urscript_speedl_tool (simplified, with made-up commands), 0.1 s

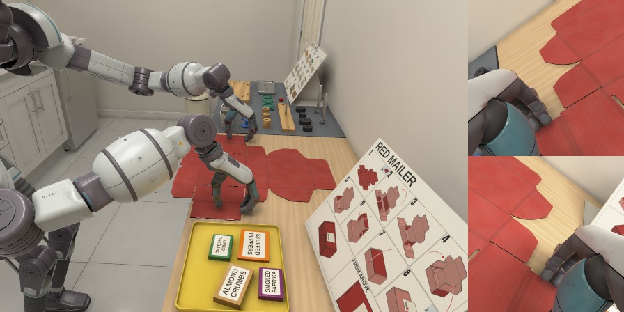R 8 576 792, -10 100 0, 99 10 -4, 50, tips 21 23 153, 30 93 154, 6 93 155. L 33 576 1255, -10 100 0, -99 -10 6, 50, tips 21 -22 153, 30 -92 155, 6 -93 154. Base. Camera 1460, 1 47 88, 100 -3 0

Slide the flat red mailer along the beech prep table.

right: speedl(in_tool([0.094, -0.092, -0.117, -0.44, 0.01, 0.00]), a=5)
right: rq_move(149)
right: set_thumb([0.000, 0.000, 0.000])
right: set_index([0.000, 0.000, 0.000])
right: set_middle([0.000, 0.000, 0.000])
left: speedl(in_tool([0.142, -0.019, -0.091, 0.05, 0.30, 0.43]), a=5)
left: rq_move(147)
left: set_thumb([0.000, 0.000, 0.000])
left: set_index([0.000, 0.000, 0.000])
left: set_middle([0.000, 0.000, 0.000])
set_base([0.000, 0.000, 0.00])
